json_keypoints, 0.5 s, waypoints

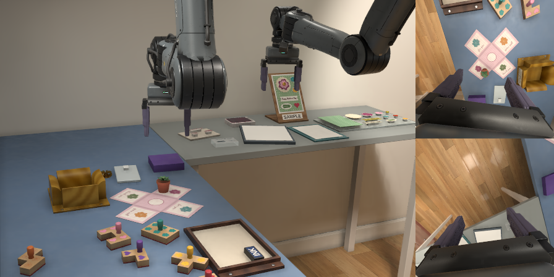R 531 -64 266, 0 0 -100, 0 100 0, 94. L 265 289 199, 0 0 -100, 0 100 0, 94. Base. Camera -984 275 561, 95 -7 -29, -7 -100 2
{"right": {"points": [531.1, -63.9, 386.1, 531.1, -121.0, 266.1, 531.0, -7.0, 266.0]}, "left": {"points": [265.3, 288.8, 318.8, 265.3, 345.8, 198.8, 265.3, 231.8, 198.8]}, "base": [0.0, 0.0, 0.000]}

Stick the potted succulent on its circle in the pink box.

{"right": {"points": [530.5, -64.0, 355.7, 530.5, -121.0, 235.6, 530.5, -7.0, 235.7]}, "left": {"points": [265.2, 288.8, 288.7, 265.2, 345.8, 168.7, 265.2, 231.8, 168.7]}, "base": [-0.1, 0.0, 0.000]}
